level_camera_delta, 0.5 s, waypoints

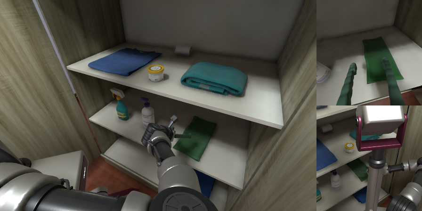R 90 582 531, 47 63 62, 83 -6 -56, 82. Camera 693, -2 61 79, 100 4 0

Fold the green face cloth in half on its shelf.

R465480408493495503514
